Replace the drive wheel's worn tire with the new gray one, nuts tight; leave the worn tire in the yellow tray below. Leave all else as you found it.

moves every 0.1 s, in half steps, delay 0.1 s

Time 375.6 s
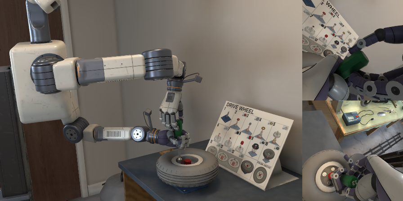C513 R518609611524594525436534432029t514523625i521568626m504568626r488567621l473569609e500538544 L526623599547504412412494453010t515493624i519469582m506467582r491469579l481468572e405624659

R497500505500616500500t503526492i499487496m500495498
R497500505502620500500t504532489i499484495m500494498e501508480
R499500506500620500500t503527490m500493497
R501500504500622498500t503527490i499482494m501491497r500499500l500499500e501494473
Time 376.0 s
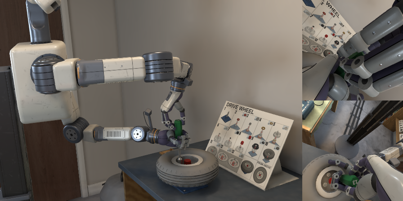C513 R518609611534594499406534500025t515528624i521568626m503569625r488563621l472565609e500539541 L526623599547504412412494452010t515493624i519469582m506467582r491469579l481468572e405623659

R502500507500620498500t503529489i499480494m501490496
R505500505500620498500t503530489m501489497e498486467
R505500503500618498500t503529489
R508500502500620498500t503526491i499482495m501490497e496476466
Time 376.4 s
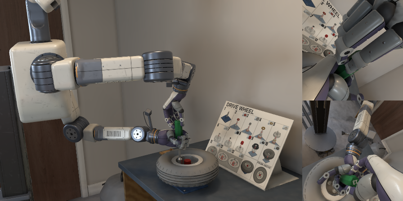C513 R518609612522594474437534570025t515528624i521568626m504569625r488562621l472564609e500537535 L525623599547504412412494453010t515493624i519469582m506467582r491469579l481468572e405624659

R508500500500620498500t503523492i499485495m501491497e495470470
R506500500499618498500t502520493i499486496m500492497e495462480
R507500498499616498500t502518495i499487497
R505500497498616500500t502517495m500493498e493456494
